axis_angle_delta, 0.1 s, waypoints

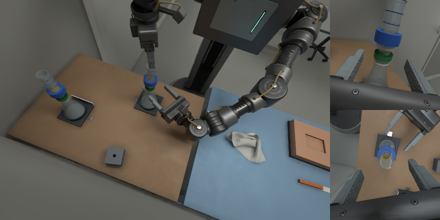R 509 -264 323, -5 12 -99, 91 41 0, 82. L 537 -211 160, -48 -88 0, -88 48 0, 75. Camera 873 -138 685, -46 -5 -89, -32 94 12

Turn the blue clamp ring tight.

right position: 0.0 0.3 -0.5; rotation: -0.88 -0.41 0.26 7.9
left position: 0.0 -0.1 0.0; rotation: 0.65 0.06 0.76 0.4
